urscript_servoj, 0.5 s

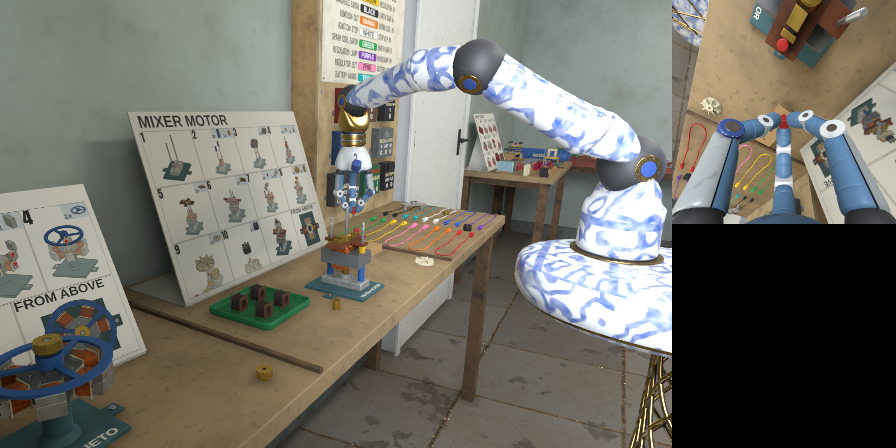R joints -32 57 -56 71 43 74 -24, 625 18 164, -2 -5 -100, 100 3 -2, 7, tips 0 -12 146, 11 6 146, -9 5 147. Torso joints 554. Base. Camera 94 1051 412, 47 -85 -25, -87 -49 3
servoj([-0.5530, 0.9942, -0.9708, 1.2477, 0.7521, 1.2884, -0.4188])
rq_move(242)
set_thumb([0.000, -0.012, 0.146])
set_index([0.011, 0.006, 0.146])
set_middle([-0.009, 0.005, 0.147])
set_torso([0.554])
set_base([0.000, 0.000, 0.0000])

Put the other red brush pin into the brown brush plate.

servoj([-0.7712, 0.8939, -0.9760, 1.2312, 0.6380, 1.3700, -0.4902])
rq_move(255)
set_thumb([0.000, -0.004, 0.142])
set_index([-0.001, 0.000, 0.140])
set_middle([0.002, -0.001, 0.140])
set_base([0.000, 0.000, -0.0001])
